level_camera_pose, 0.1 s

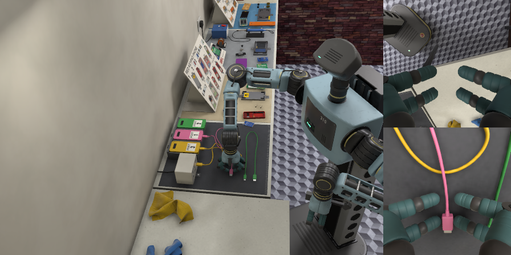R 48 1328 1166, 0 100 3, 99 0 -16, 18, tips 19 -17 109, 19 17 109, -19 16 108, -19 -17 108. L 316 1120 734, -1 100 0, -44 0 -90, 26, tips 19 21 109, 19 -21 109, -19 -21 109, -19 21 109. Base. Camera 1321, -7 66 75, 99 11 0
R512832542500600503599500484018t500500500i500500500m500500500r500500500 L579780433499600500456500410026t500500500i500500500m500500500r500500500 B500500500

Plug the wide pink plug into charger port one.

R512833542500600503599500484009t500505500i500495500m500496501r500504501 L579780433500600500456500410025i500501500
